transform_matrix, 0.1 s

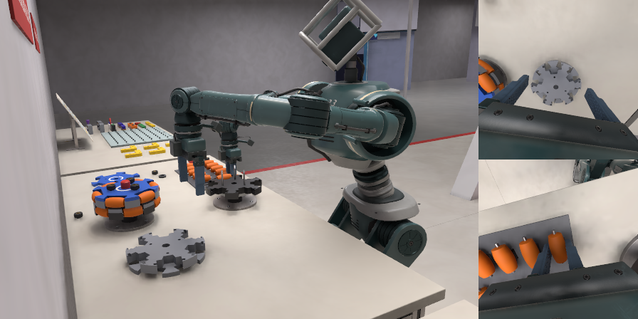R 361 -323 18, -1 1 -100, -25 97 1, 28. L 542 189 174, 1 -1 -100, -27 96 -1, 110. Base. Camera 587 1139 480, -17 -95 -26, -98 19 -4
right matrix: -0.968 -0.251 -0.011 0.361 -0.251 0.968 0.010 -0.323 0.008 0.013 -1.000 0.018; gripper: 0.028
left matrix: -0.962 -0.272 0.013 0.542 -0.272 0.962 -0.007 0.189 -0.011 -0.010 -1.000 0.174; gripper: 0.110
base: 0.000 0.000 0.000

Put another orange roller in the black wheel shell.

right matrix: -0.968 -0.251 -0.010 0.361 -0.251 0.968 0.010 -0.320 0.007 0.012 -1.000 0.037; gripper: 0.000
